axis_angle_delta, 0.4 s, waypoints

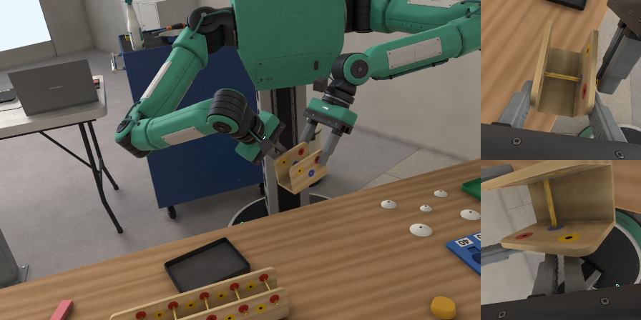R 537 -110 912, -26 59 -76, 35 -68 -65, 8. L 570 -52 930, 28 -52 -81, -88 -48 1, 60. Camera 1406 -256 1392, -88 4 -47, 10 99 -10

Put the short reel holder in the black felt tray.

right position: 0.8 0.5 0.0; rotation: 0.36 -0.88 -0.30 0.1; gripper: 0.0
left position: 0.0 0.0 0.0; rotation: -0.56 -0.57 0.60 0.1; gripper: 5.0
